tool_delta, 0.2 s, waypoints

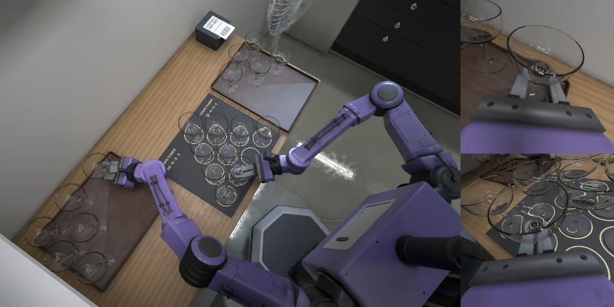R 82 870 216, -90 42 -12, -14 0 99, 10. L -384 873 219, -90 42 13, 15 0 99, 36. Base. Camera 910, 6 95 32, 100 -6 0

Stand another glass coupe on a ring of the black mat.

R500500500500500500490 L503500508501501499500 B500500500
